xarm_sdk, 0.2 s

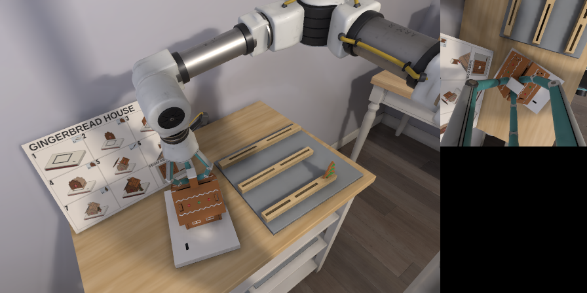R 533 -12 172, 20 -16 -97, -88 39 -25, 21, tips 0 -16 199, 17 10 199, -13 7 199. Base. Camera 123 200 691, 57 -45 -68, -68 -73 -9
arm.set_servo_cartesian([533.4, -12.0, 171.7, -165.3, -3.6, -114.9])
arm.set_gripper_position(102)
arm.move_thumb(0.0, -16.2, 198.7)
arm.move_index(17.1, 10.3, 199.1)
arm.move_middle(-12.7, 7.1, 199.3)
base.move(0.0, 0.0, 0.0)

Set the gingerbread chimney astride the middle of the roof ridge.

arm.set_servo_cartesian([532.6, -12.3, 165.0, -164.9, -3.9, -113.4])
arm.set_gripper_position(29)
arm.move_thumb(0.0, -12.0, 197.6)
arm.move_index(3.1, 5.4, 195.0)
arm.move_middle(3.2, 2.2, 193.5)
base.move(0.0, -0.1, 0.0)
